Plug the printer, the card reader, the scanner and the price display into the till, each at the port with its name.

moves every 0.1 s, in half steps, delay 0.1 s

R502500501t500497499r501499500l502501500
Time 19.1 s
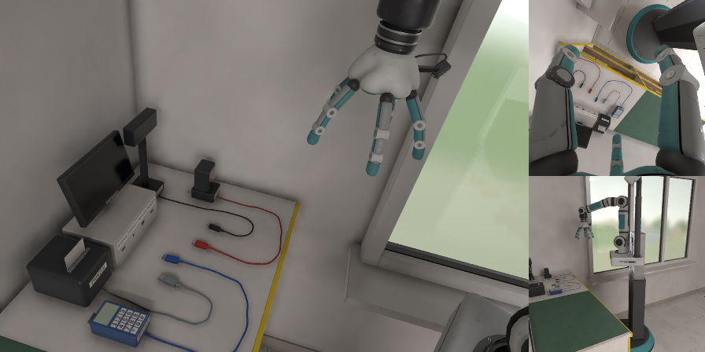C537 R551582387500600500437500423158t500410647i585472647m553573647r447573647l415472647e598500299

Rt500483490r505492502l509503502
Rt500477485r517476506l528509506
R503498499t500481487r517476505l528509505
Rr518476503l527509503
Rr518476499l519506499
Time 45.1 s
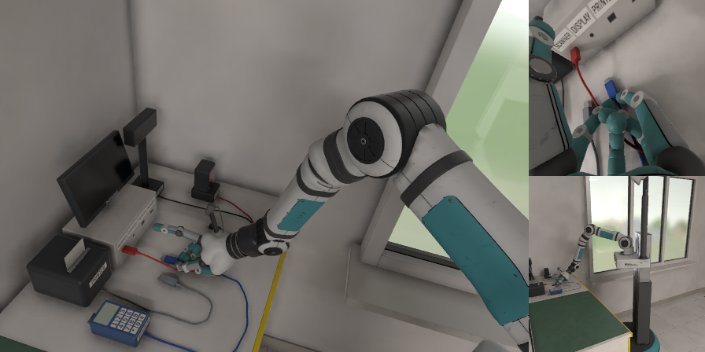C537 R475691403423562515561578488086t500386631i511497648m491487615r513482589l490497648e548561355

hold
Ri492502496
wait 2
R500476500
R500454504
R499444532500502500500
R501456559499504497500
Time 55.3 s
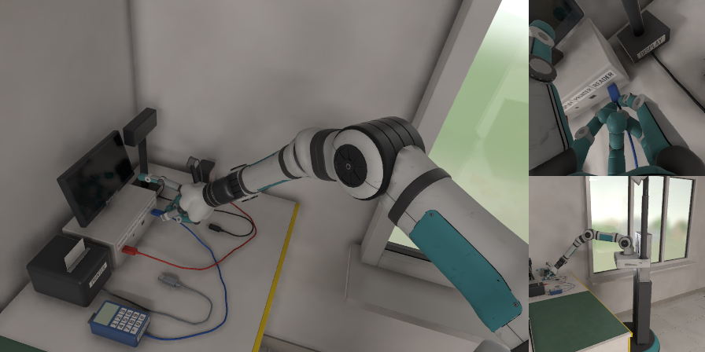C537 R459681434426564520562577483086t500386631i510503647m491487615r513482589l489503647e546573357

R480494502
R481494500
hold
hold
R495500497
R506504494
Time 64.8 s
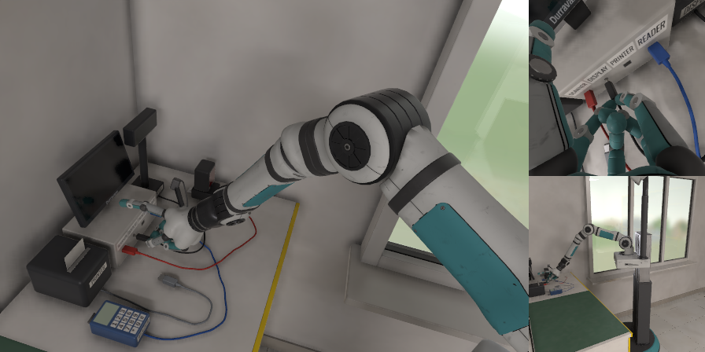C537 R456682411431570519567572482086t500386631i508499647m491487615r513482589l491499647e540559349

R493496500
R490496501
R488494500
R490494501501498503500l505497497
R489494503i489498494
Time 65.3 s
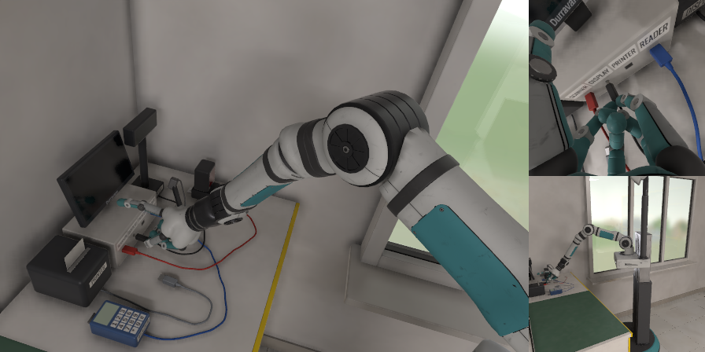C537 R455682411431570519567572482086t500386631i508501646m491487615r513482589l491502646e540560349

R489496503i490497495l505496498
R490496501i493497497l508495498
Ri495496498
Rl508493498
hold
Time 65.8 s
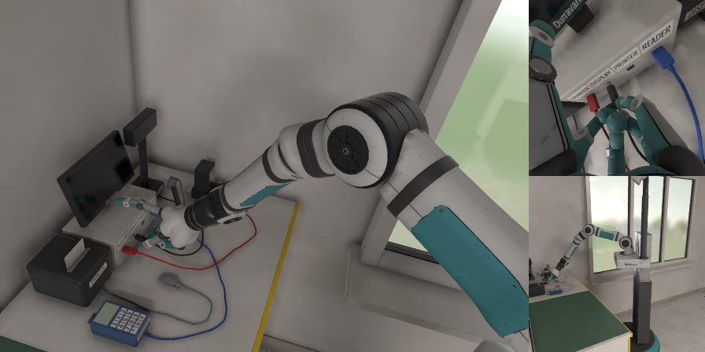C537 R454681411430569518567572482086t500386631i506502645m491487615r513482589l489504646e540561349

hold
R491496504
R490494505
R487494506
R483494504
R481494505
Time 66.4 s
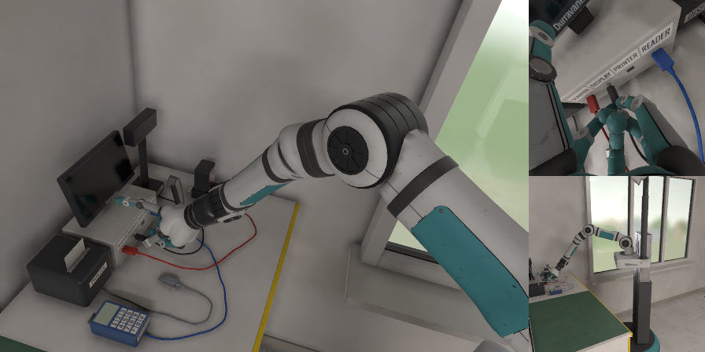C537 R454681412430570518567572482086t500386631i506503645m491487615r513482589l489505646e540561349

R481494505
R481496505
R482496503
Ri495494499
hold
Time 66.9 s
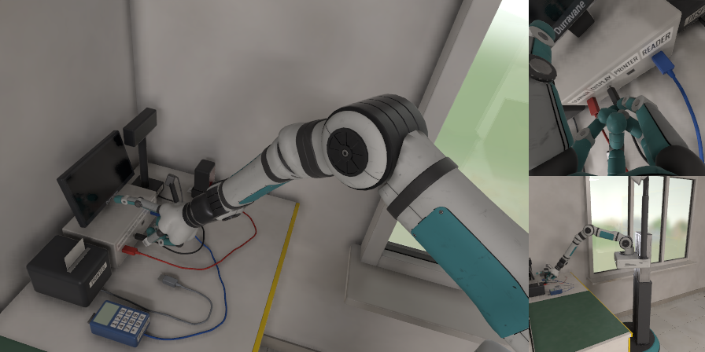C537 R453681413431570518567572482086t500386631i506505644m491487615r513482589l489509645e539561349

Rl504493500
R483498501
R481498500
R478498501
R476496501
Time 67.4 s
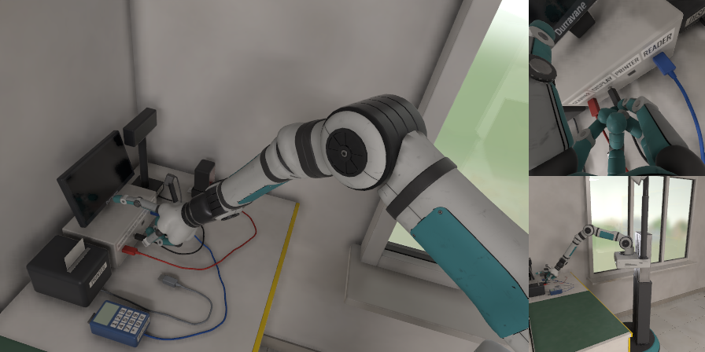C537 R452681413431570518567572482086t500386631i506508643m491487615r513482589l489511644e539562349

R475494503
R474494505
R479496504i497497499l504485503
Ri496498498l503483504
Ri495497498
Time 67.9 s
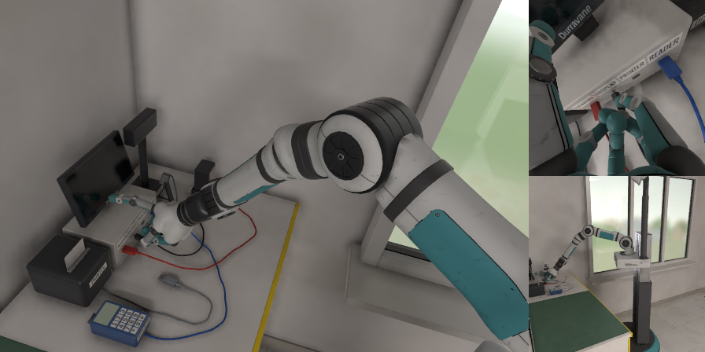C537 R450680413431570518568572482086t500386631i506500645m491487615r513482589l490519640e538562348

Ri495496498l502490503
Ri506498501l500500501
Ri507501501l500499500
Ri508503501l499499501
Ri507500500
Ri506498500l498499502
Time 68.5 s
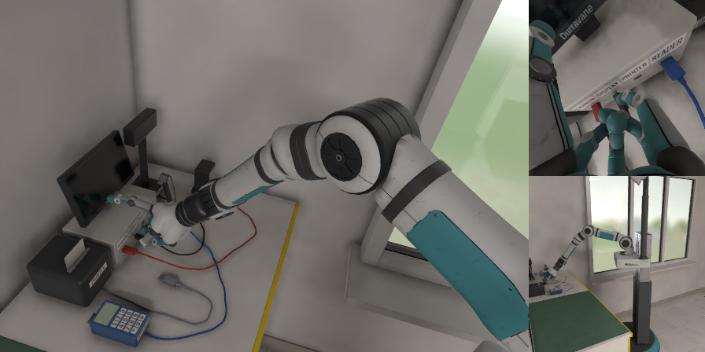C537 R448680413430570518567572482086t500386631i512499646m491487615r513482589l493520638e538563348

Ri506496500
Ri507496501
hold
hold
Ri501500500
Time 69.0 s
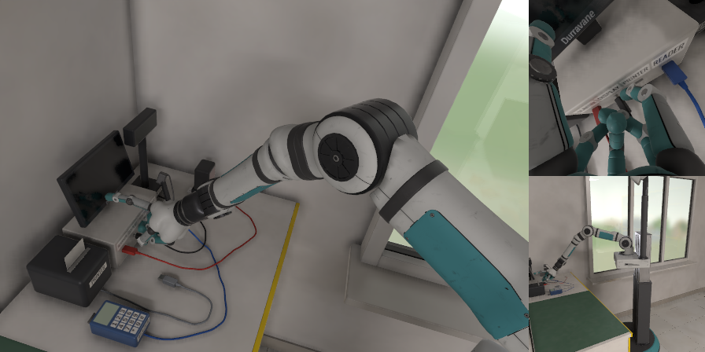C537 R448680413430569518567572482086t500386631i520495646m491487615r513482589l491520640e538563348

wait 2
R502498497
R503498495
R508494491
R515490491
R524486491501500503500i500499500
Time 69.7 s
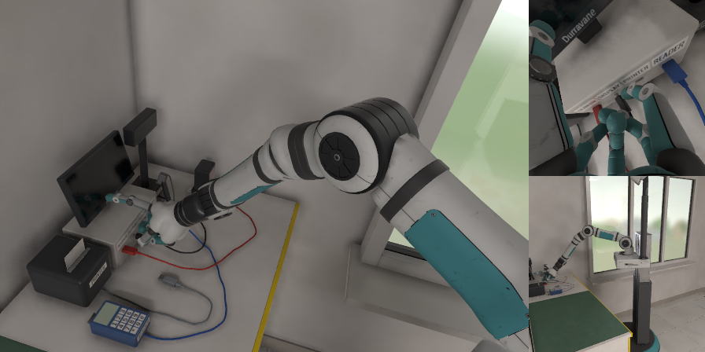C537 R449680412430569518567572483086t500386631i521495646m491487615r513482589l491520640e538561348

R532488494502500508500
R537490497505500519500
R539496501505500526500i500499500
R536502506506500525500
R528506508505500519500
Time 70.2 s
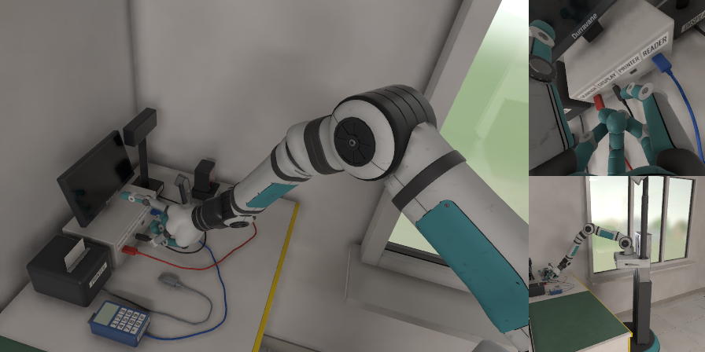C537 R457677412421558521556582485086t500386631i521494646m491487615r513482589l491520639e543559351

R519504507504500512500
R511502505503500507500
hold
hold
hold
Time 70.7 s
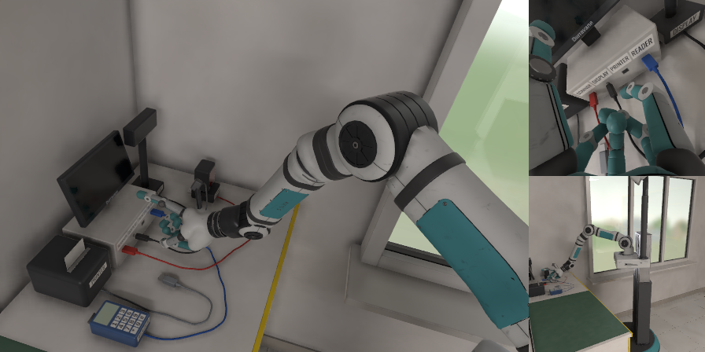C537 R460678413417551522549586487086t500386631i521493646m491487615r513482589l491520639e545562353

hold
hold
R501498498
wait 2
R501498498i494502500l495489504
hold
Rl495488504
Rl494488504
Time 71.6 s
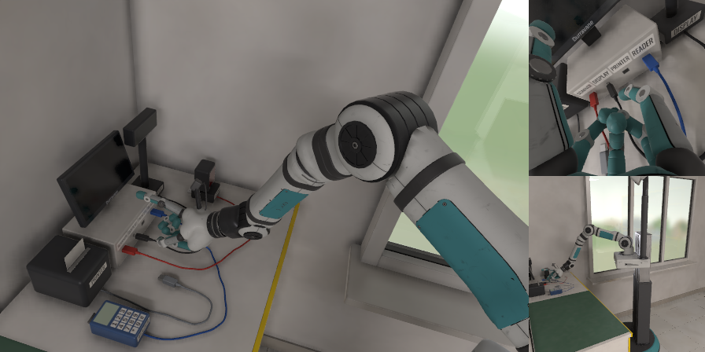C537 R460678413417551522549586487086t500386631i516495647m491487615r513482589l487509643e545562353

Rl497489503
Rl499490502
Rl500494501
hold
hold
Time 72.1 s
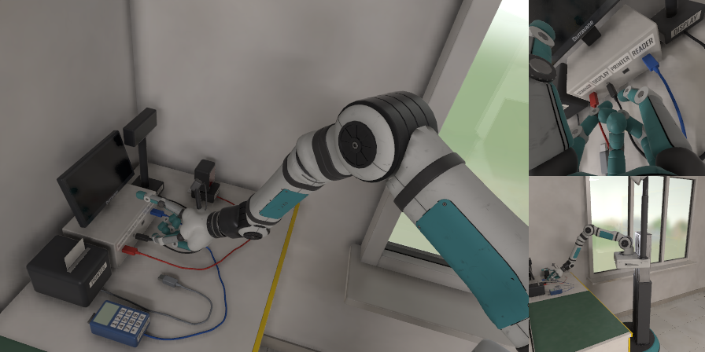C537 R460678413417551522549586487086t500386631i515495646m491487615r513482589l485496646e545562353

R490508494501500503500
R477518491
R479522492
R489520495
R497516498
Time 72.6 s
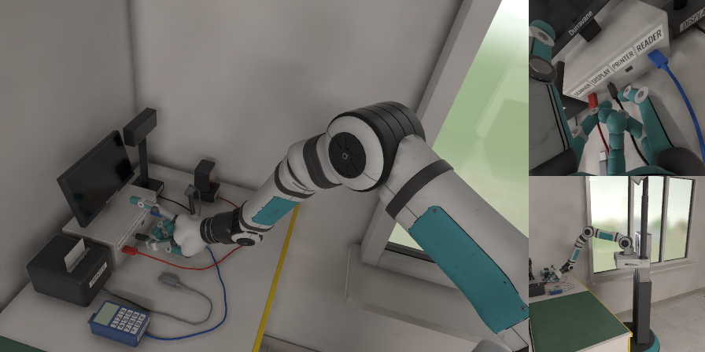C537 R456683412416550522548587487086t500386631i515495646m491487615r513482589l485495646e543565353

R498510499
R500504500
hold
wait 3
Ri494502499l506502499
hold
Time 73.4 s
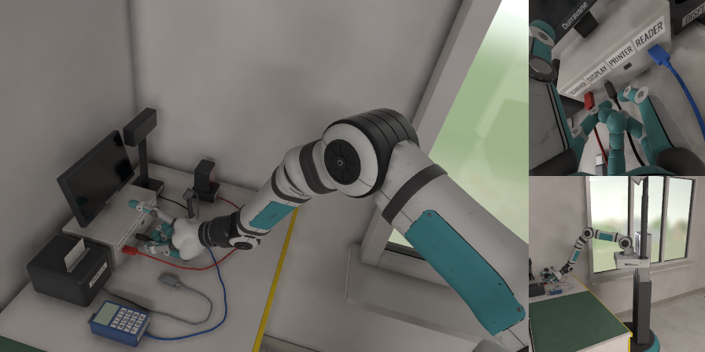C537 R456685412416550522548587487086t500386631i515495646m491487615r513482589l485495646e542568353

Ri494502499l506502499
Ri493502498l507502498
Ri493502498l507502498
Ri493502498l507502498
Ri492501497l508501497
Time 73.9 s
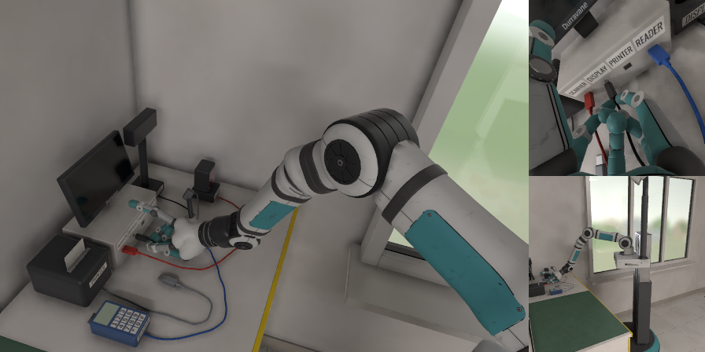C537 R456685412416550522548587487086t500386631i509498646m491487615r513482589l491498646e542568353

Ri489501495l511501495
Ri487501492l513501492
Ri486500492l514500492
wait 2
R499496497
R499494497
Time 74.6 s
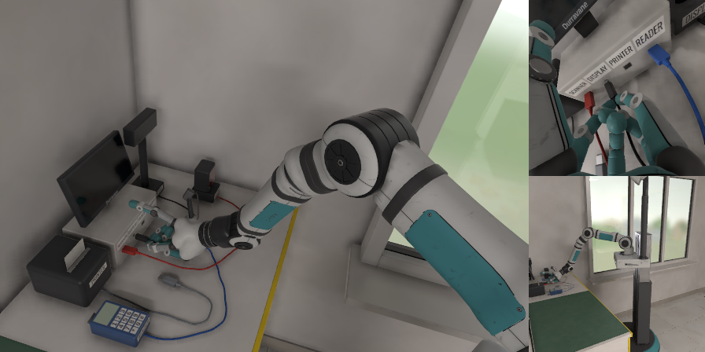C537 R456685412416550522548587487086t500386631i508498647m491487615r513482589l491498647e542568353

R497492498
R496492500
R493492500
R490494501
R489494503i494499496l506499496
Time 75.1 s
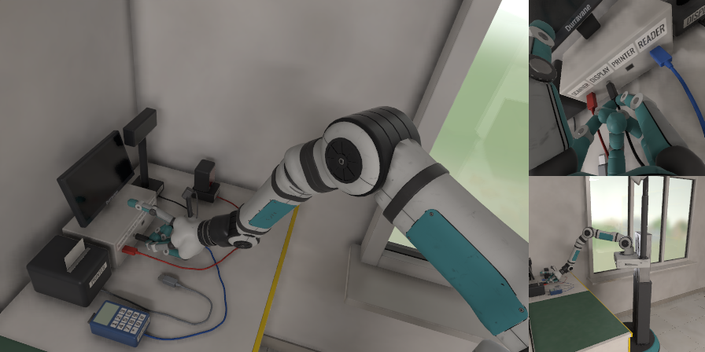C537 R455684411416550522548587487086t500386631i508500646m491487615r513482589l491500646e541567352

R486496503i491497495l510497495
R486496503i488494494l513494493
R486494503i485495492l515495492
Rl512496494
Ri488496494
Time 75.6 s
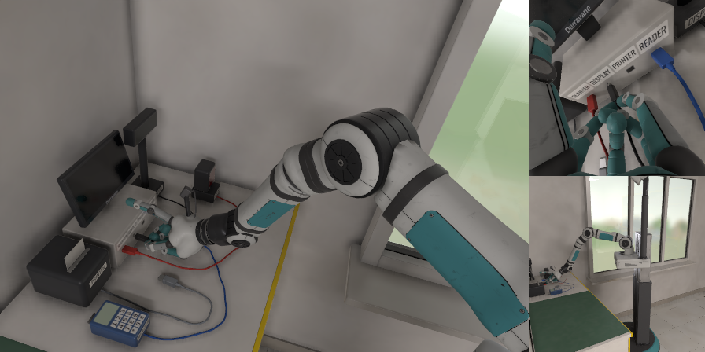C537 R454683412416550522548586487086t500386631i509502645m491487615r513482589l491503645e541568352

hold
hold
R488492500
R487490502
R485490502
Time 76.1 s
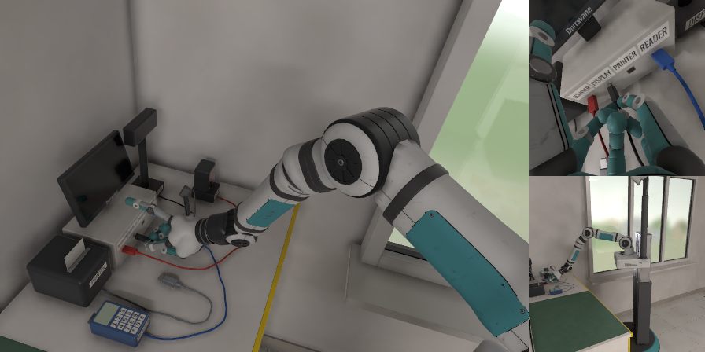C537 R454683412416550522549586487086t500386631i509503645m491487615r513482589l491504645e541567352

R482490503
R479490504
R477490502
R477492502
hold
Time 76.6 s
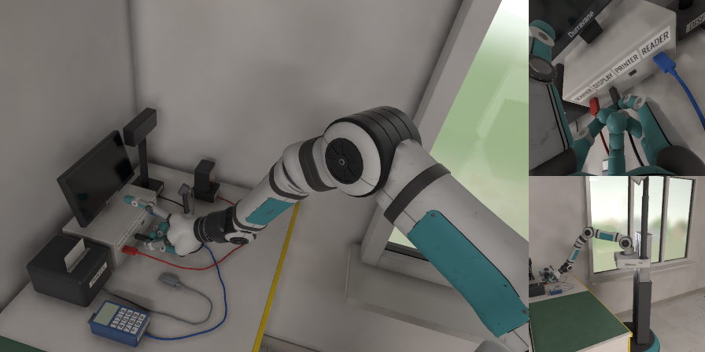C537 R453682412417551522549586486086t500386631i509506644m491487615r513482589l491507644e541567352

hold
R477494502
R475492503
R472492504
R470492503
R470494503i493494498
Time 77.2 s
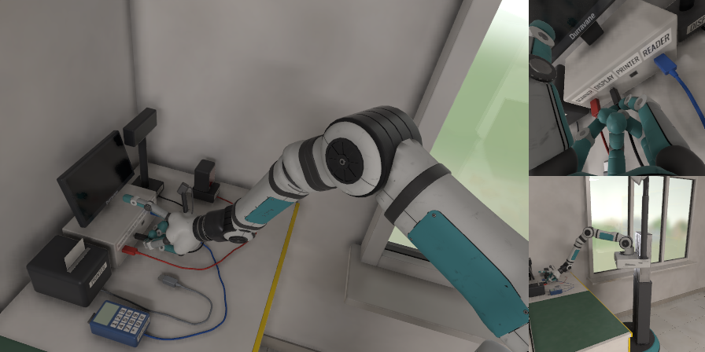C537 R453681412417551522549586486086t500386631i509508643m491487615r513482589l491509643e540567351

R469494504
hold
hold
Rl507493498
hold
R480496502
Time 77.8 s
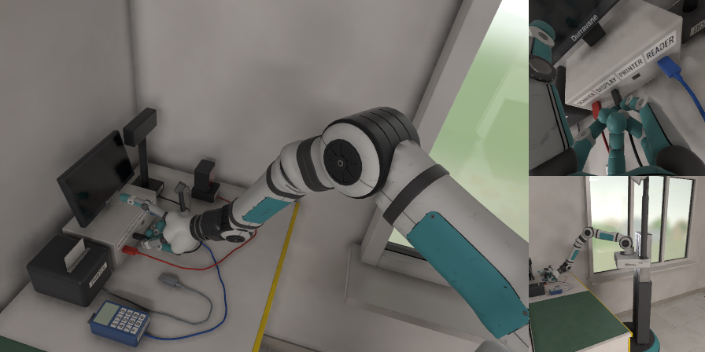C537 R451681412417551522549586487086t500386631i509510643m491487615r513482589l491511642e540567351

R488502500
R498506499
R507508497
R510510495
R513508494i492497497l508498496
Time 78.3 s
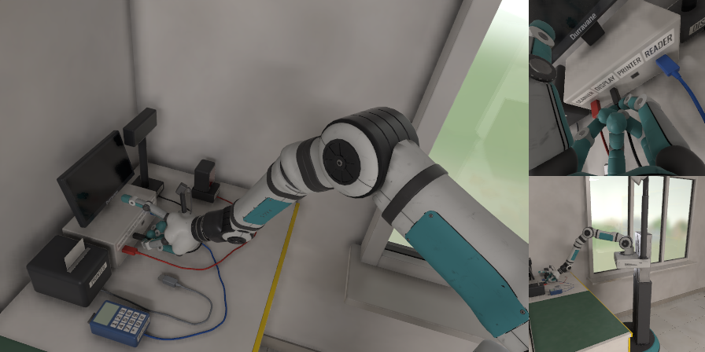C537 R452682412416550522548587487086t500386631i509506644m491487615r513482589l491507644e540567352

R513508494i492501495l509501495
Rl508504494
Ri491504494l507503496
R507500497i492503495l506501497
hold
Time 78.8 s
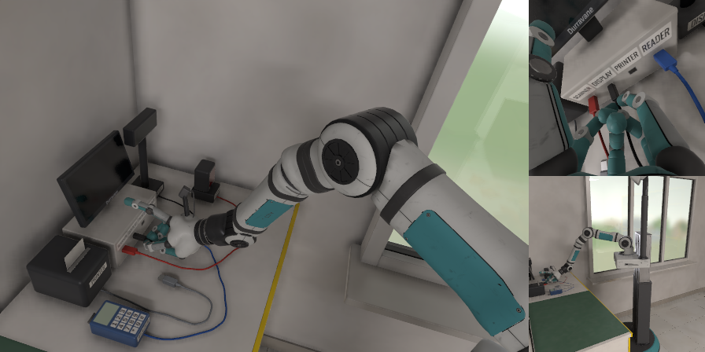C537 R453683412416549522548587487086t500386631i510501645m491487615r513482589l492504644e541567352

Ri506498500l494498500
Rl494499500
Ri506498500l493500500
Ri506497500l494497500
Ri505496501l494494502
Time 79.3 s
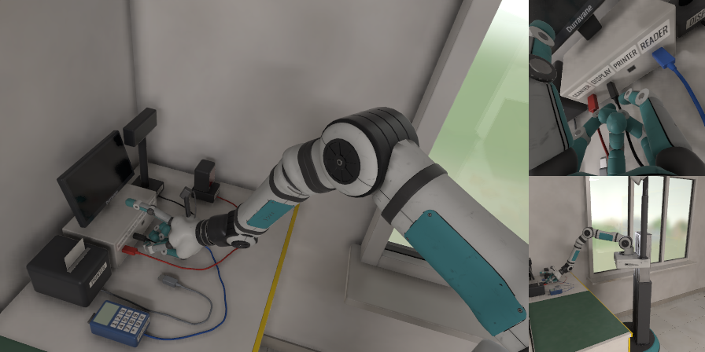C537 R454683411416550522548587487086t500386631i514499645m491487615r513482589l486502644e541567352

Ri502496501l497494502
Rl499495502
Ri499499501
hold
hold
R512474496
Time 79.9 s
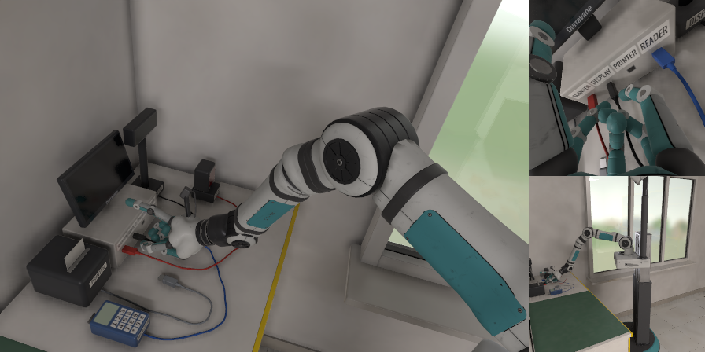C537 R454683411416550522548587487086t500386631i518495647m491487615r513482589l482495646e541567352

R523454489499500497500i500499500
R544454466499504494500
R561470443496508491500
R570484428494508487500
R572494425495508485500
